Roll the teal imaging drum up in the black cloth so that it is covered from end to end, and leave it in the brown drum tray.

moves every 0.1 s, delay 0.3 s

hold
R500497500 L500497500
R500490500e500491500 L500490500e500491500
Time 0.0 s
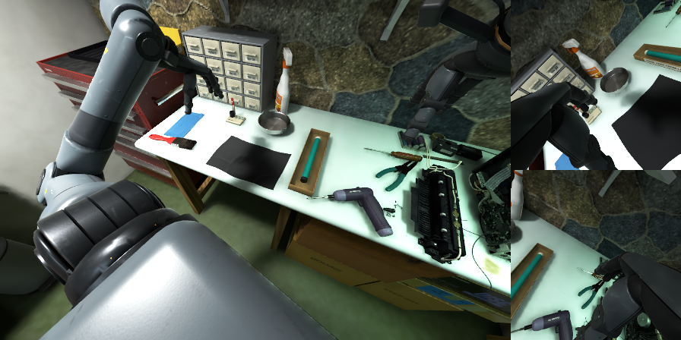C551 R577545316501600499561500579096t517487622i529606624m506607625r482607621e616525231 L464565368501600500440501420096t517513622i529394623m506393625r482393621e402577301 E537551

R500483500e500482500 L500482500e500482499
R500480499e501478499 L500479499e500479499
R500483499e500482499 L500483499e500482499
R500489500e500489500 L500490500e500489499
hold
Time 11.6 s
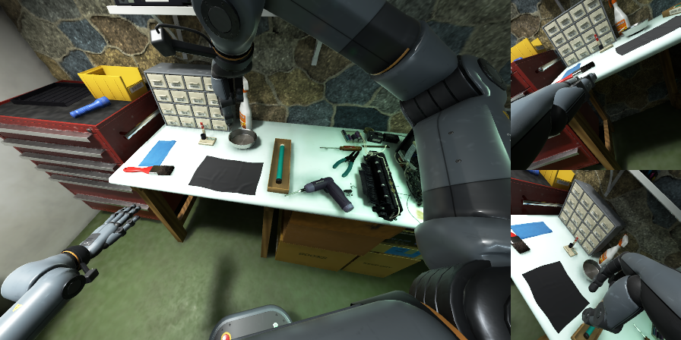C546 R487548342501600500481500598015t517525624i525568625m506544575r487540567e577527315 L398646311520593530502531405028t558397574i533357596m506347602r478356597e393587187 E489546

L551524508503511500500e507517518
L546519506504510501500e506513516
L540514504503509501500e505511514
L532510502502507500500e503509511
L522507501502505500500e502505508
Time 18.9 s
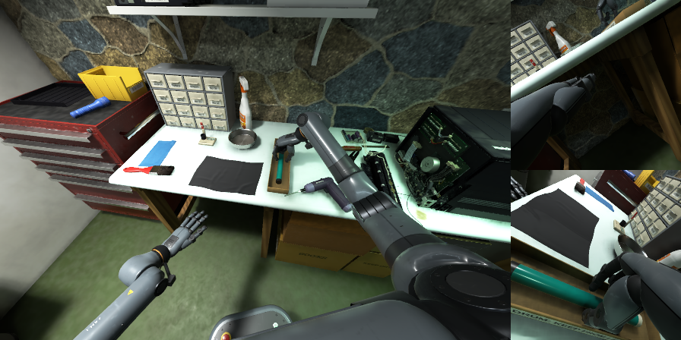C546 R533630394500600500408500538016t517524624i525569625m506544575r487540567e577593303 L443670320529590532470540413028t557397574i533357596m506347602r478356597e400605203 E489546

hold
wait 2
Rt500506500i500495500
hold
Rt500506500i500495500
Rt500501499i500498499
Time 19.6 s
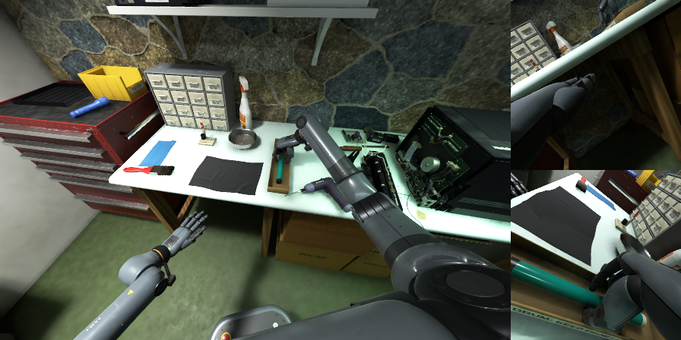C546 R533631394500600500408500538016t517524624i525569625m506544575r487540567e577594302 L443670320529590532470540413028t557397574i533357596m506347602r478356597e400605203 E489546

Rt500507498i499493498m500500499r500500499
Rt501513496i499487496m500500497r500500497
Rt502516495i499485495
Rt502515496m500500497r500500497
Rm500500497r500500497
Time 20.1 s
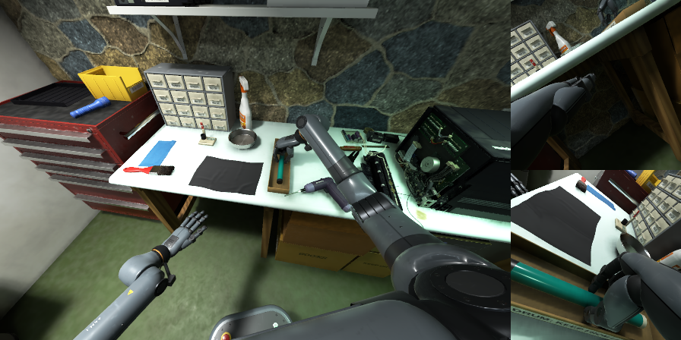C546 R533631394500600500408500538009t517529623i525564625m506544574r487540566e577594302 L443670320529590532470540413028t557397574i533357596m506347602r478356597e400605203 E489546

Ri499486495m500500497r500500497
Rm500500497r500500497
Rt503515496m500500497r500500497
R500494500
R500484500t504515496m500500497r500501498
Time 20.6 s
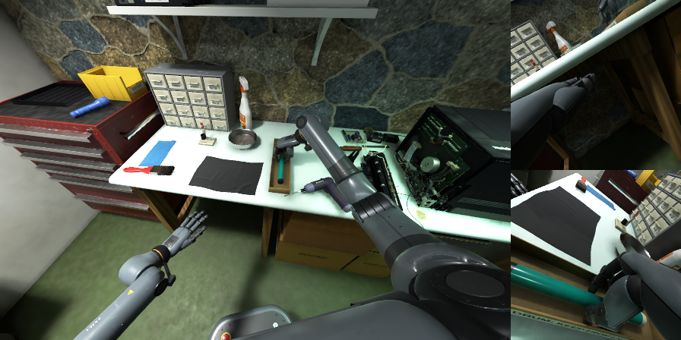C546 R533631394500600500408500538008t516530623i525563624m506544569r487540561e577594302 L443670320529590532470540413028t557397574i533357596m506347602r478356597e400605203 E489546

R499472500500501500500
R497464499500502500500
R491469498500506500500t504514496m500501498r500501499
R483483496500513500500
R477494494500518500500
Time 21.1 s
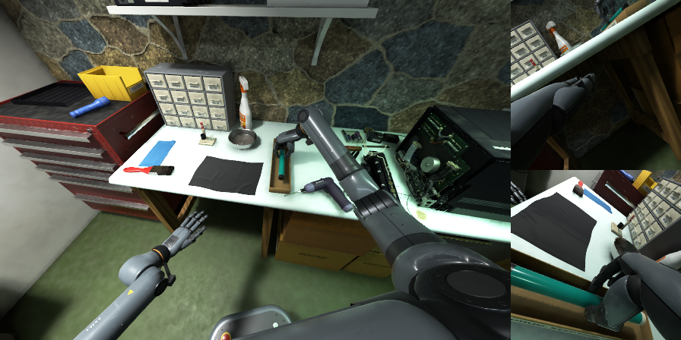C546 R532623394500600500408500539007t516530623i525563624m506544565r487541558e578592303 L443670320529590532470540413028t557397574i533357596m506347602r478356597e400605203 E489546

R476499494500519500500r500501499
R476500494500518500500
R476501493499519500500
R475501493499519500500
R475501494500519500500
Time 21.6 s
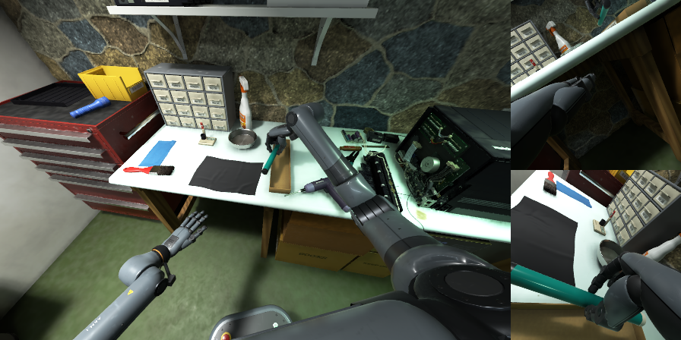C546 R522616392500600500422500563008t516530623i525563624m506545564r486542557e577595301 L443670320529590532470540413028t557397574i533357596m506347602r478356597e400605203 E489546

R476501494500519500500
R476501494500518500500
R476501494500518500500
R475500494500519500500
R475501494500519500500
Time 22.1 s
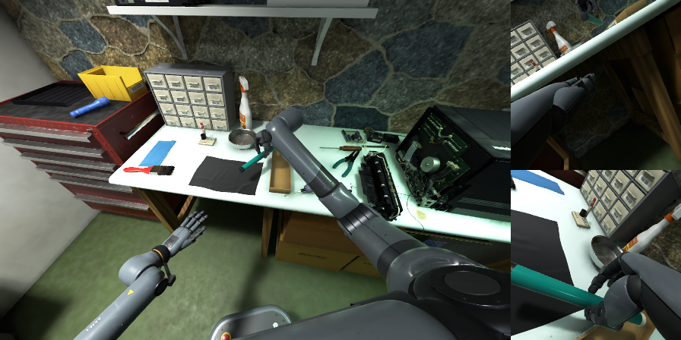C546 R509617388500600500449500586008t516530623i525563624m506545564r486543556e570601299 L443670320529590532470540413028t557397574i533357596m506347602r478356597e400605203 E489546

R475501494500519500500
R476501494500519500500
R476501493500519500500
R475500493499518500500e476494505
R475500493499518500500e482488510
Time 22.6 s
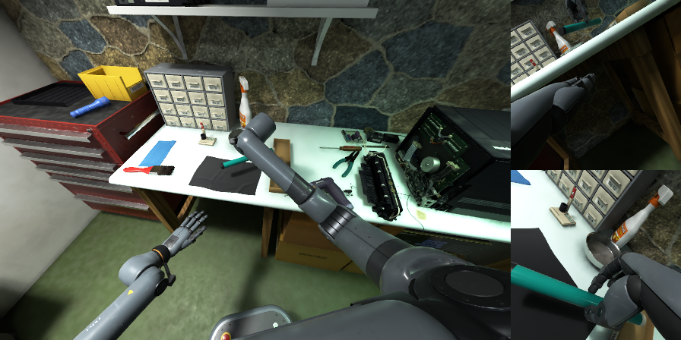C546 R495617385499600500483500599008t516530623i525563624m506545564r486543556e558603299 L443670320529590532470540413028t557397574i533357596m506347602r478356597e400605203 E489546

R475500494500519499500e485484513
R476501494500519499500e483481514
R476503494499518500500e481481511
R476507494499517501500e478483507
R482513496500513500500e482490503
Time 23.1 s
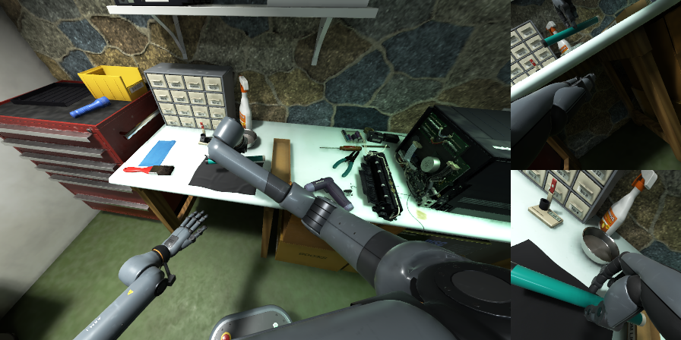C546 R482617381500600500519500598008t516530623i525563624m506545564r486543556e546598303 L443669320529590532470540413028t557397574i533357596m506347602r478356597e400604203 E489546

R492519498500507500500e491499498
R499517499
hold
hold
R500499500 L500500500
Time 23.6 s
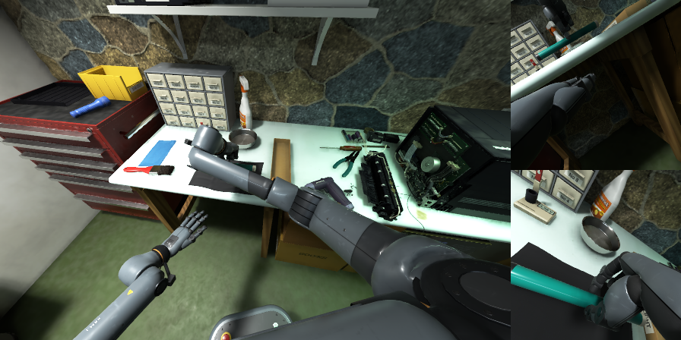C546 R473624380500600500541500591008t516530623i525563624m506545564r486543556e537591306 L443669320529590532471540413028t557397574i533357596m506347602r478356597e400605203 E489546

hold
R499504499500501500500 L500500500
R499512497500504500500t505514496
R499516497500504500500
R499513498
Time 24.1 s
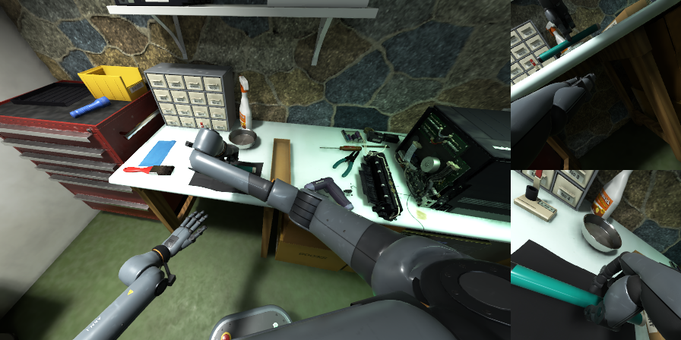C546 R473625379500600500541500591008t516530623i525563624m506545564r486543556e537592305 L443670320529590532470540413028t557397574i533357596m506347602r478356597e400605203 E489546

R500508499500501500500
hold
hold
R500500500
hold
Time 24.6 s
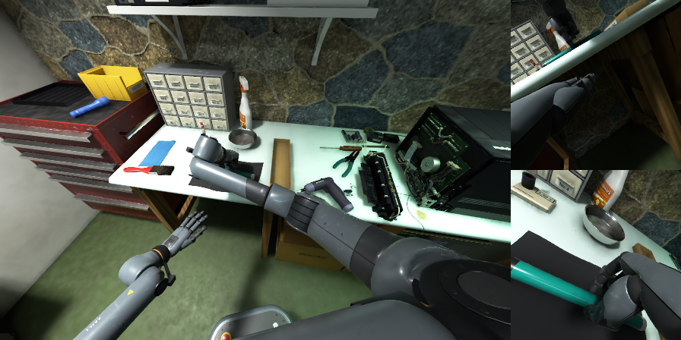C546 R473631378500600500545500589008t518530623i525563624m506545564r486543556e535594303 L443670320529590532470540413028t557397574i533357596m506347602r478356597e400605203 E489546

hold
R500501500
hold
R500501500
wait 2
Rt501507498i499493498
R500502500t500501500i500499500
Rt500499500i500501500
Rt500499500i500502500
Rt500498500i500502500
Rt500498500i500502500
Rt501498500
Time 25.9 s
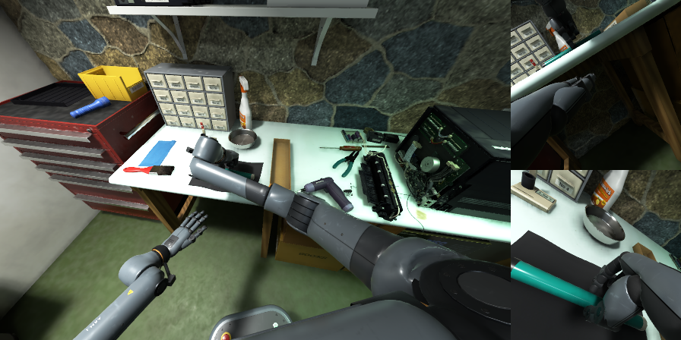C546 R472632379500600500545500589010t517529624i525565625m506545564r486543556e535594304 L443670320529590532470540413028t557397574i533357596m506347602r478356597e400605203 E489546

hold
R500500500t500498500m500499503r500499502
R500502500m500499505r500499505
R500504500m500500506r500499505
R500504499m500500504r500499504
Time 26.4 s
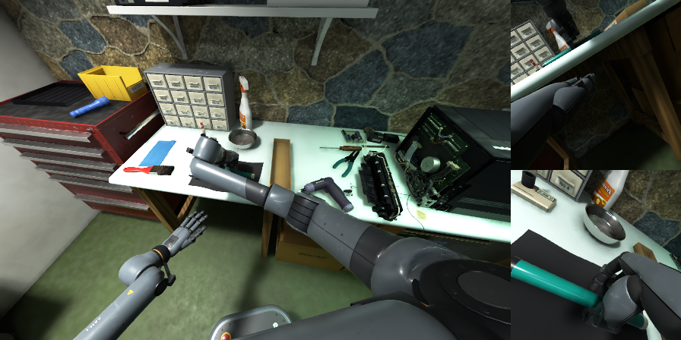C546 R473632379500600500545500589014t518526624i525567625m506545564r486543556e535594303 L443670320529590532470540413028t557397574i533357596m506347602r478356597e400605203 E489546

R500503495
R498502488
R497502483
R497502481
R497502480
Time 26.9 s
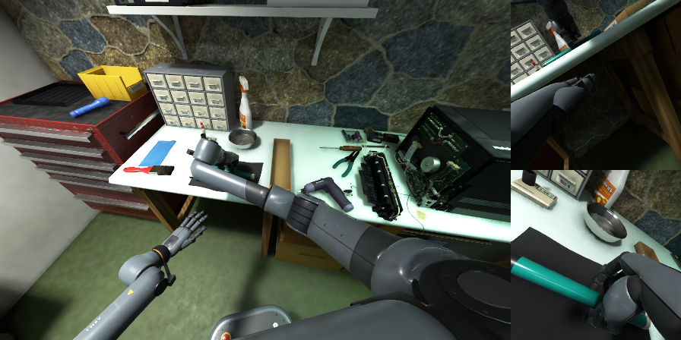C546 R472634378500600500545500589015t517524623i525568625m506544570r487541562e535595303 L443670320529590532470540413028t557397574i533357596m506347602r478356597e400605203 E489546

R497502480
R497502480
R497502479
R496502480
R497502482
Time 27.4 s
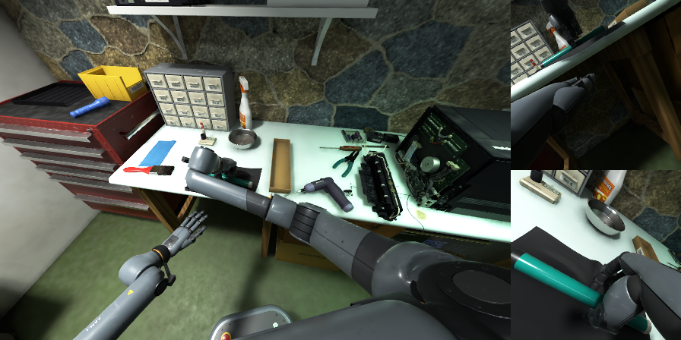C546 R471634369500600500545500589015t517524623i525568625m506544570r487541563e537600299 L443670320529590532470540413028t557397574i533357596m506347602r478356597e400605203 E489546

R498502486
R499502493
Ri500499500
hold
L500500500
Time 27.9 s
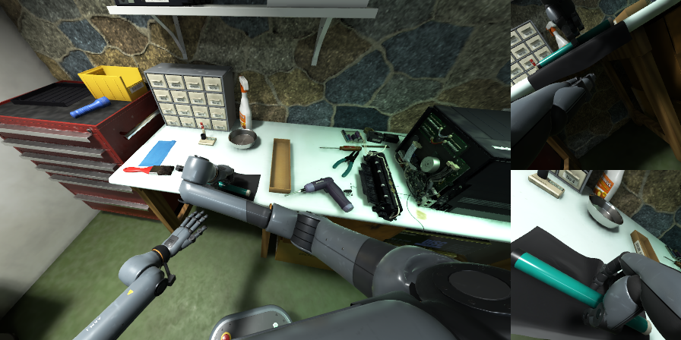C546 R469634358500600500545500589015t517524623i525568625m506544570r487541563e538603296 L443670320529590532470540413028t557397574i533357596m506347602r478356597e400605203 E489546

R500502499
R500502498
R499502497
R499503497
hold
hold
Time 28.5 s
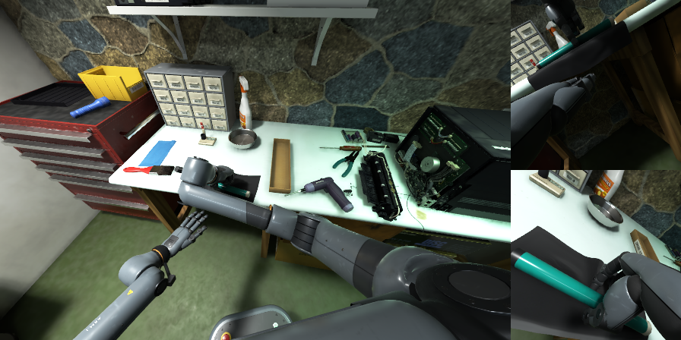C546 R469634357500600500545500589015t517524623i525568625m506544570r487541563e538604295 L443669320529590532470540413028t557397574i533357596m506347602r478356597e400605203 E489546

R500503499
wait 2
R500499500
R501497500499501500500
R499496500500506500500
R498496499500511500500
R498497499500508500500i500501500m500500502r500500502
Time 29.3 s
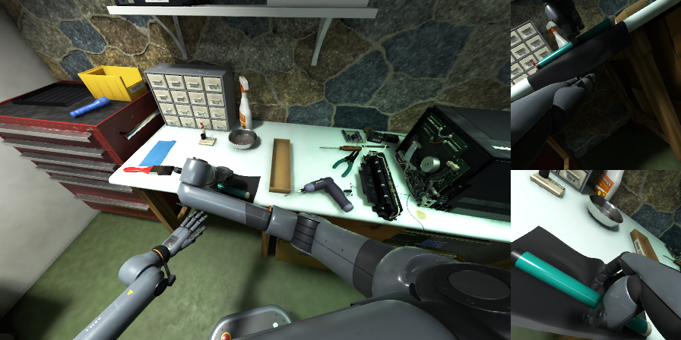C546 R469634356500600500545500589015t517524623i525568625m506544570r487541563e538604295 L443669320529590532470540413028t557397574i533357596m506347602r478356597e400605203 E489546

hold
hold
hold
Rm500500501
Rt499500500m500500503r500500502
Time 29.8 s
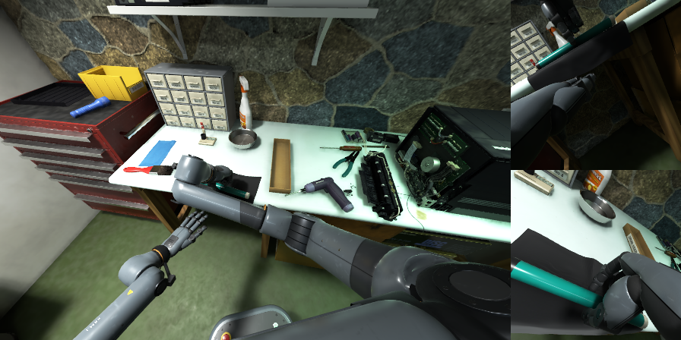C546 R468632356500600500555500584015t517524623i525568625m506544572r487541564e534603295 L443669320529590532470540413028t557397574i533357596m506347602r478356597e400605203 E489546

Rt499505500i499496500
hold
Ri500496500
Rt501500500i500499500
Rt501506498i500494498m500500499r500500499
Rt501512497i499488496m500500497r500500497
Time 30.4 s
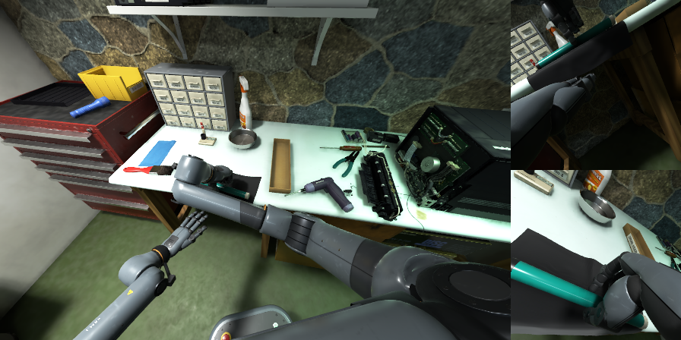C546 R468632356500600500555500584011t516527624i525566625m506544575r487541566e534603295 L443669320529590532470540413028t557397574i533357596m506347602r478356597e400605203 E489546

Rt501515496i499485495
Rm500500497r500500497
Rt503515496m500500497r500500497
Rm500500497
Rm500500497r500500497
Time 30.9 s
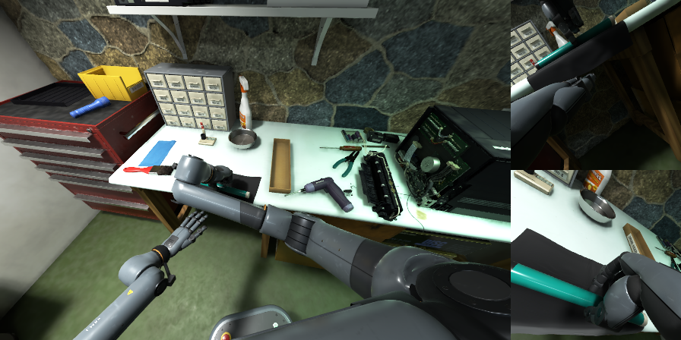C546 R468632356500600500555500584009t516529623i525564624m506544573r487541564e534603294 L443669320529590532470540413028t557397574i533357596m506347602r478356597e400604203 E489546

Rm500500497
R500497501t504515496m500500497r500501497
R501493501500498500500
R501492502500495500500m500500497r500501498
R501496505500491500500
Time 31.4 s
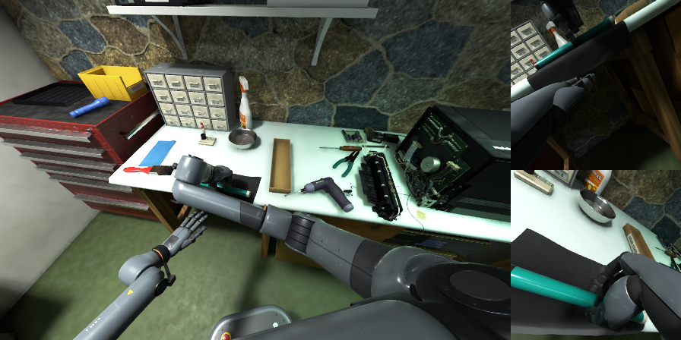C546 R468632356500600500555500584009t515529623i525564624m506544568r487541560e534603295 L443669320529590532470540413028t557397574i533357596m506347602r478356597e400605203 E489546

R501499506500490500500
R501500504500492500500
R501499502500495500500
R500499501
R500500500500499500500
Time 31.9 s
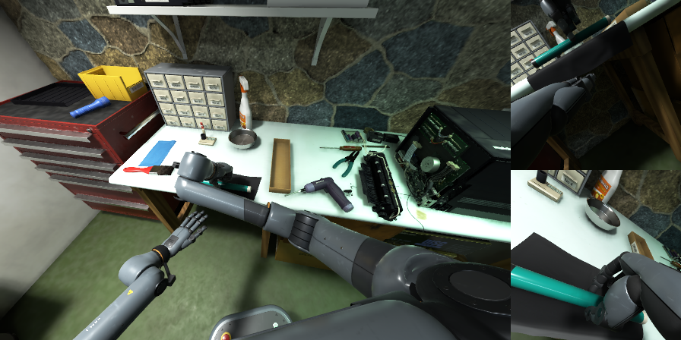C546 R468630358500600500545500589009t515529623i525564624m506544564r487542557e537602296 L443669320529590532470540413028t557397574i533357596m506347602r478356597e400605203 E489546

R500500500
hold
R500501500500502500500
R500503500500505500500
R500505500500505500500
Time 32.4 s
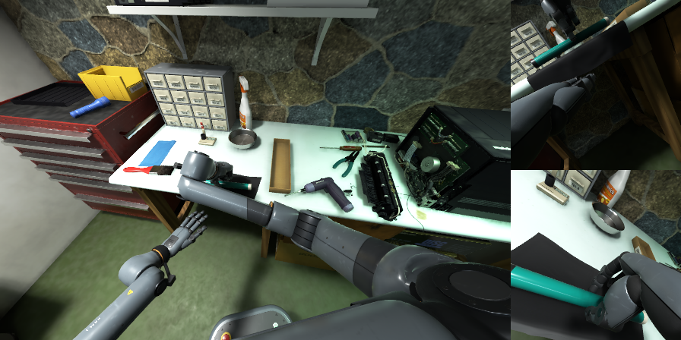C546 R469630359500600500540500592009t515529623i525564624m506544564r487542557e538603296 L443670320529590532470540413028t557397574i533357596m506347602r478356597e400605203 E489546

R500506500500503500500
R501505500
hold
Rt505515496m500501499r500501499
hold
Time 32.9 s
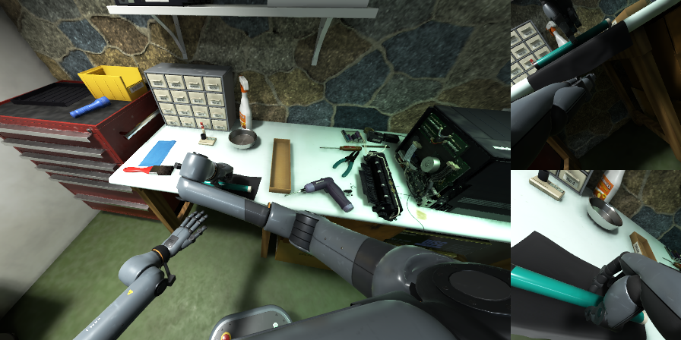C546 R469632359500600500545500589009t515529623i525564624m506544564r487542557e537603296 L443670320529590532470540413028t557397574i533357596m506347602r478356597e400605203 E489546

Rt505514496
Rt502507498i499494498
Rt499500500i500501500m500499501r500499501
Rt499499500
Rt500498500i500501500
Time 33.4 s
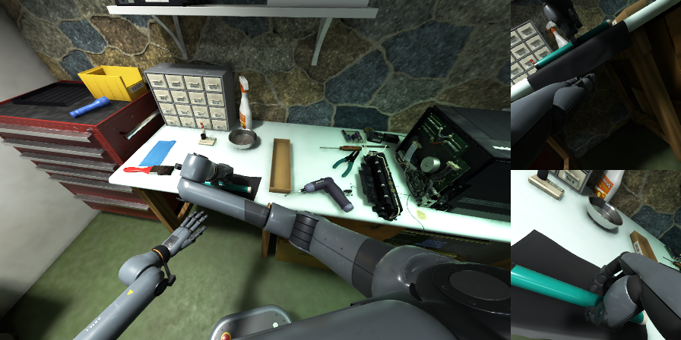C546 R469632359500600500546500589009t516529623i525564624m506545563r486543556e537603296 L443670320529590532470540413028t557397574i533357596m506347602r478356597e400605203 E489546

Rt500498500i500502500
Rt500497500i500503500
Rt501493500i501507500m500500504r500499504
Ri500505500m500500506r500499505
Rm500500506r500499505
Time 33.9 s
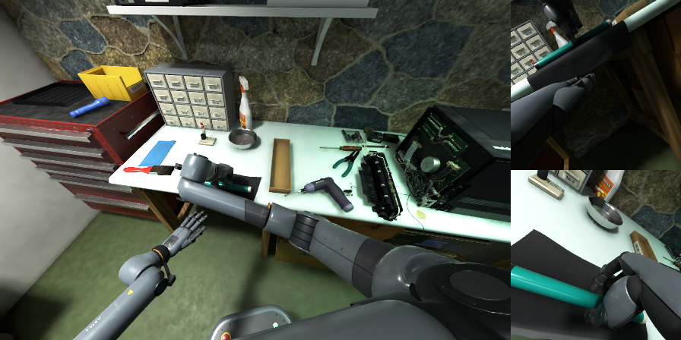C546 R469632359500600500546500589013t515526623i525567625m506544564r487542557e537603296 L443669320529590532470540413028t557397574i533357596m506347602r478356597e400604203 E489546

Rt501498500i500501500m500500506r500499505
Rm500500505r500499504
Rt501500500r500500503
R500499500r500500502
R500498500
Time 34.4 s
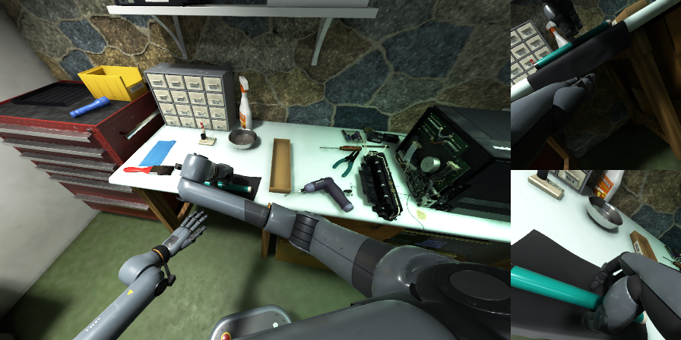C546 R469632359500600500546500589022t516520623i526572625m506544571r487540563e537603296 L443669320529590532470540413028t557397574i533357596m506347602r478356597e400605203 E489546

R500492500
R500482500
R501477493503498501500
R504477481507494501500e517506499
R507484470510490501500
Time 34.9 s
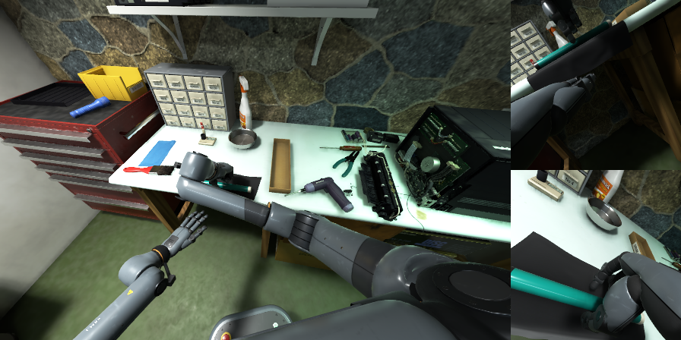C546 R469631359500600500546500589022t517519623i526573625m506544574r487540567e536602296 L443670320529590532470540413028t557397574i533357596m506347602r478356597e400604203 E489546

R508492464511487501500
R508501461512487501500
R508507460512487501500
R507519463511488502500e536511485
R506534468508491501500e533509485
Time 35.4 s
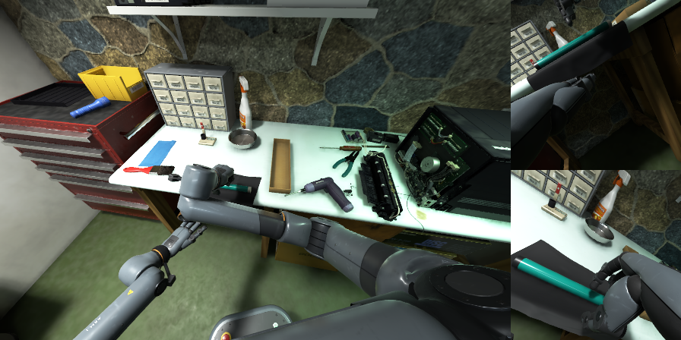C546 R471621345496599515530486594022t517520623i526573625m506544574r487540567e546607294 L443670320529590532470540413028t557397574i533357596m506347602r478356597e400605203 E489546

R506544473506493501500e527508484
R505547476505494501500e523507484
R504548477505494501500e519505485
R505548477505495501500e516504486
R505547477505495501500e512504487
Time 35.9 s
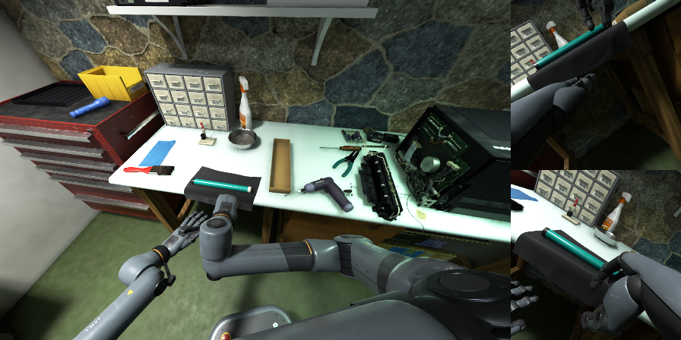C546 R475637328490594531513470595022t517520623i526573625m506544574r487540567e564613285 L443669320529590532470540413028t557397574i533357596m506347602r478356597e400604203 E489546

R505546478504495501500e509504489
R504538482504495500500
R503529486503496500500
R502517492
R501506497
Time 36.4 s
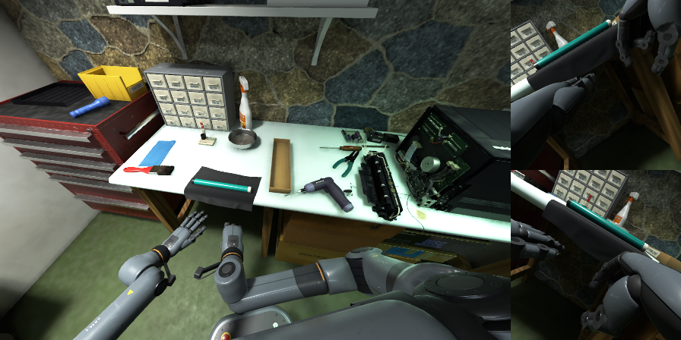C546 R477663316485591538504462592022t517520623i526573625m506544574r487540567e572616277 L443669320529590532470540413028t557397574i533357596m506347602r478356597e400604203 E489546

hold
R500500500
hold
Rt506503501i501506501m500500502
Rt530517498i502523499m500501517r500500508
Rt549538485i505548489m500533546r500512536
Rt546556468i506554478m500586540r496555552
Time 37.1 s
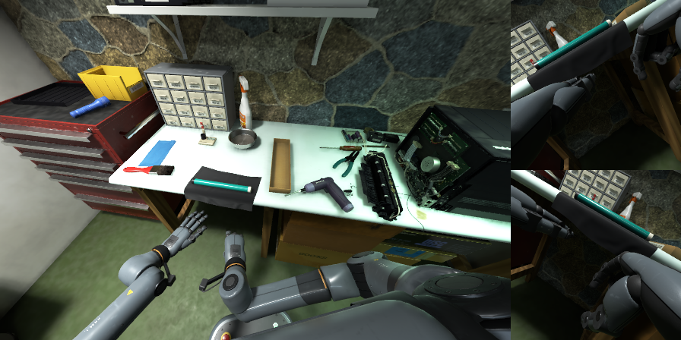C546 R478669313484590540502460592022t517520623i526573625m506544574r487540567e573617275 L443669320529590532470540413028t557397574i533357596m506347602r478356597e400604203 E489546

Rt517562457i504539479m500603506r492596525
Rt488550464i503523482m500575479r492591492
Rt483528480i501511490
Ri501506494m500509492
Rt496503498r500503496
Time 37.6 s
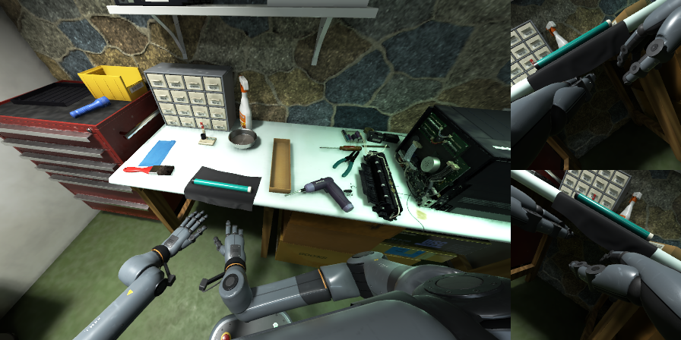C546 R478669313484590540502460592035t575575594i532631607m506621623r483592621e573617275 L443669320529590532470540413028t557397574i533357596m506347602r478356597e400604203 E489546

R501504504m500501499 L501501506
R502511511 L503503515501501500500
R503514519r500501499 L504504521
R504511523 L504503524
R505506525e501494511 L504501525
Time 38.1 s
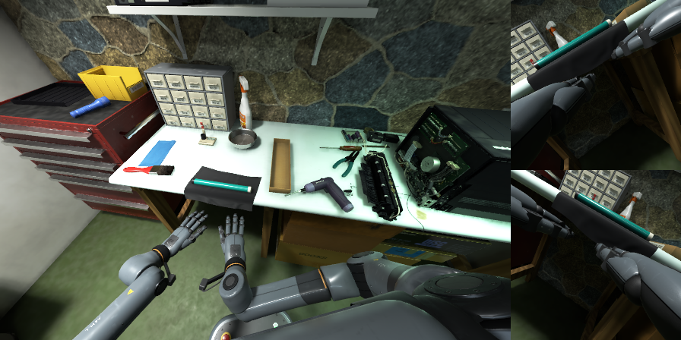C546 R478669314484590540502460592028t558603574i533642597m506653602r478643598e573617275 L443670321529590532470540413028t557397574i533357596m506347602r478356597e400605204 E489546

R505502526e502493513 L504499525
R504499523e503494510 L503497520
R504496520e503494508 L502494514
R502492511 L501491505
R500488501 L500489497
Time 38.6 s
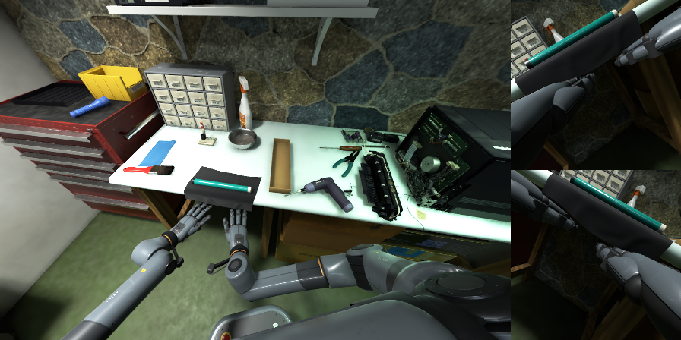C546 R480674326484590540502460592028t558603574i533642597m506653601r478644597e573614280 L446671334529590532470541414028t557397574i533357596m506347602r478356597e401609216 E489546

R500486494 L499488492
R499485491 L498488489
R498486490 L498487488
R498486489 L498488486
R498486487 L497488486
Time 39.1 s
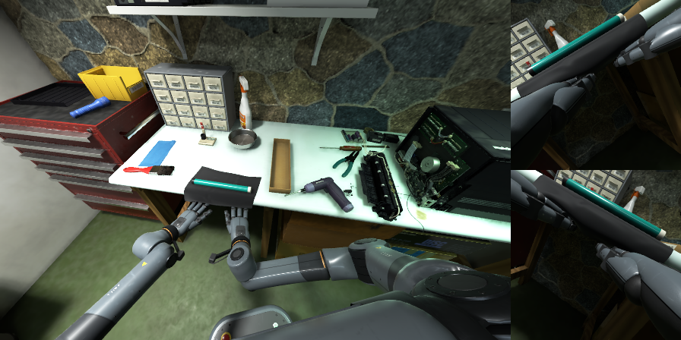C546 R481670330484590540502460592028t558603574i533642597m506653601r478644597e575613282 L446666335529590532470540414028t557397574i533357596m506347602r478356597e401609216 E489546

R497487485 L498487486
R497486486e500500499 L499485488
R497483488e500499501 L499482491
R499481492e501499501 L499480495
R500479496e502499502 L500480500
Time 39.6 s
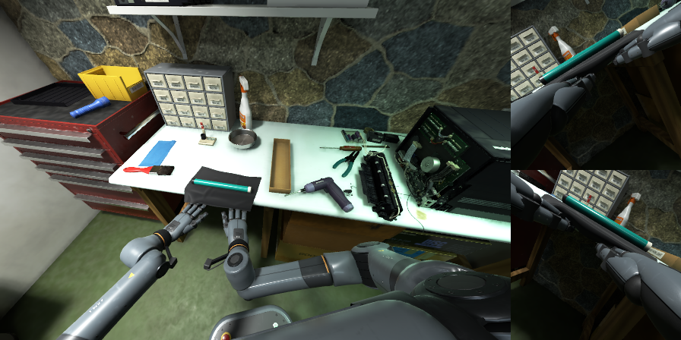C546 R480662323484590539502460592027t558603574i533642597m506652603r478644597e576613280 L445659328529590532470541414028t557397574i533357596m506347602r478356597e399605208 E489546

R500478501m500504496 L501480505499500500500
R501478504 L501480508498500500500
R502479507498499500500 L501480510497501501500
R503479510496499500500m500499501 L501481512495501502500
R504480511493499500500 L500482512492501503500
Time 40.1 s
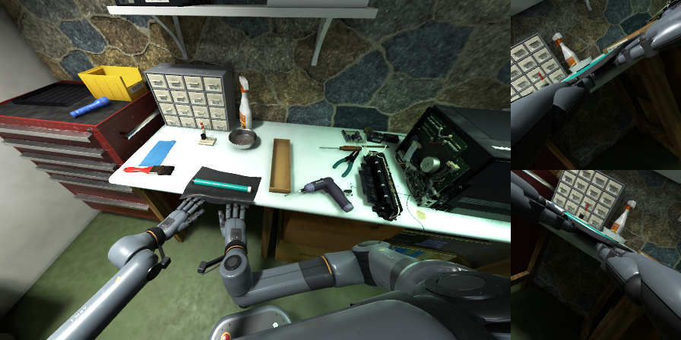C546 R479652320484590540502460592028t558603574i533642597m506653601r478644597e576613281 L444648326529590532470540414028t557397574i533357596m506347602r478356597e396602206 E489546

R504481509489498499500e505492509 L499482510489502505500
R504480508485498499500e504492511 L498481508487502506500
R504479507483497499500 L497480508485502506500
R505479508482497499500 L497481510484503507500
R505481510482497499500 L498482511484503507500
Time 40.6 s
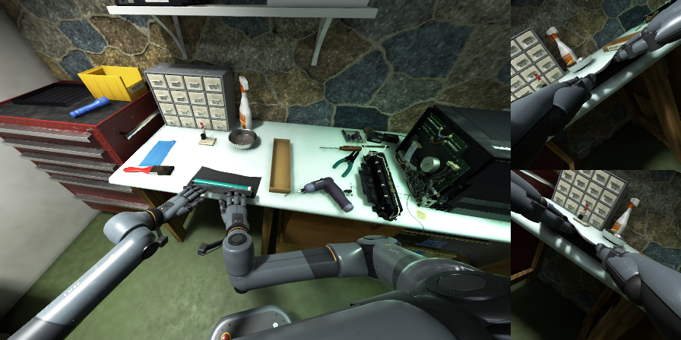C546 R481641324483594529500471596028t558603574i533642597m506653602r478644597e579610284 L445638331525595519466527410028t557397574i533357596m506347602r478356597e391599217 E489546

R505483512482497499500 L499483512484502507500
R505483513482497499500 L499484513484502507500
R504484513483497499500e493491514 L499484513485503506500
R504486512484497500500e493491514 L500485513486503506500
R504492513488498500500 L501492513489502505500
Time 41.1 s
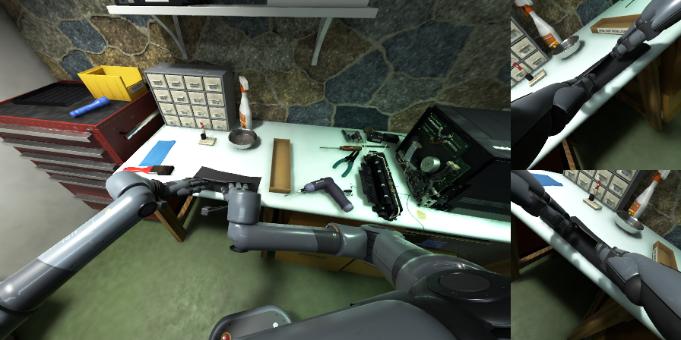C546 R483630328485599495495505600028t558603574i533642597m506653602r478644597e578606289 L443628335512599489460495408028t557397574i533357596m506347602r478356597e386590238 E489546

R503501514493499500500 L502500514493501503500
R503507514497500500500 L502507513
R503511513499500500500 L502511512
R502509510 L502508508
L501503504
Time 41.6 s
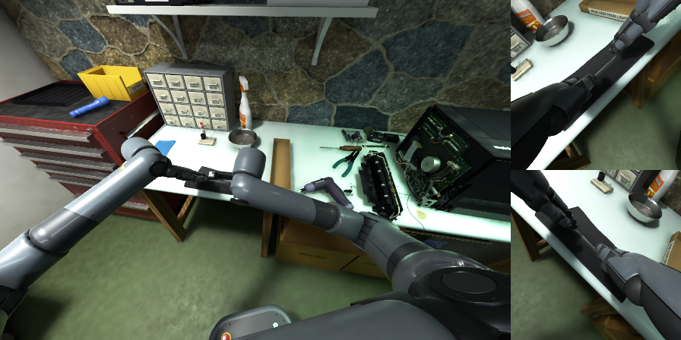C546 R485625335486594469491530595028t558603574i533642597m506653602r478644597e575603295 L443623342502594466458470414028t557397574i533357596m506347602r478356597e390585258 E489546

L500501501
hold
hold
R500502499502500500500 L500501499502500500500
R499503497505501500500 L500503498505499498500
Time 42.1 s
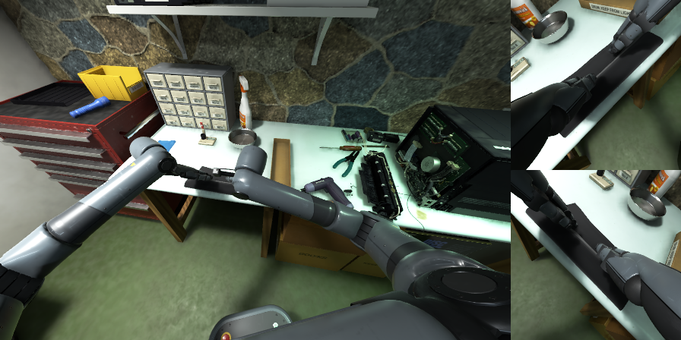C546 R486628339486594468490531595028t558603574i533642597m506653602r478644597e576603295 L444626345502594466458470415028t557397574i533357596m506347602r478356597e393586261 E489546

R498505495509502500500 L500505495508498496500
R497507493513502500500 L501507494511498495500
R497508492515502500500 L501509494514498494500
R497510493516503501500 L502510494515498494500
R497511496517503501500 L502511495515498494500
